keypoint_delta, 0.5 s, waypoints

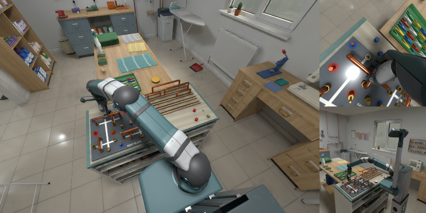R -374 696 477, 21 79 -57, -26 61 75, 11, tips 15 33 124, 24 59 125, 7 59 125. Base. Head -21 51. Camera 792, 0 78 62, 100 0 0

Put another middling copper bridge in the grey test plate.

R499505499497508510503494493t501507498i499496498m499495498 B500500500
